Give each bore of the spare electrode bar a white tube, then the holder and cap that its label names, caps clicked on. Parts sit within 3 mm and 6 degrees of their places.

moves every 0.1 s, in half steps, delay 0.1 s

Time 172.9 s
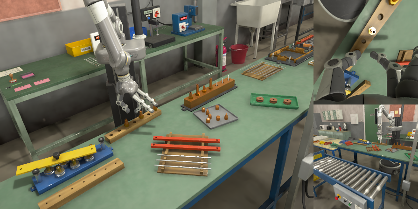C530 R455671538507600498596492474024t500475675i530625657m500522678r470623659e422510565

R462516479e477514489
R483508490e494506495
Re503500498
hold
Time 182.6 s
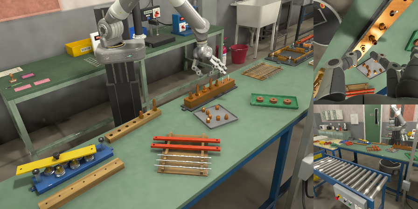C530 R564658607509600497596491474023t500476676i530621660m500522678r470619662e491518591

R407500445r500504496
R407502445i500501499r500505496
R405506446
R405508446r500503497
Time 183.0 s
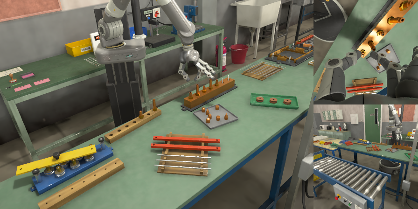C530 R543657595509600497596491474024t500475676i530624657m500523678r470622660e478510587

R407508445
R407510445
R407512445
R407514445
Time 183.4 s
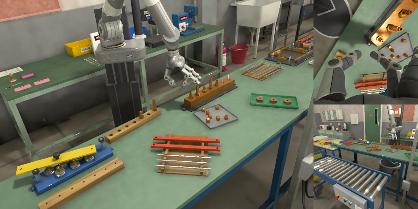C530 R519660581509600498596491474024t500475676i530625656m500523678r470625657e466505584

R408514446501500502500
R408516446e447500469
R407518445
R407520445
